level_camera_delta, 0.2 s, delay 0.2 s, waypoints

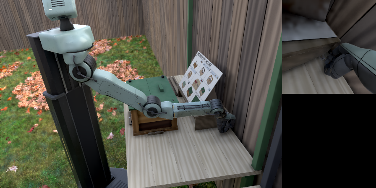R 429 887 1047, 0 100 0, 81 1 58, 12, tips 19 39 149, 31 71 150, 8 69 150, -13 49 73. Base. Camera 897, -5 49 87, 100 9 0

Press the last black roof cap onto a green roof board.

R500475500500499500488t502518494i498492497m500492496r500501497 B500500500
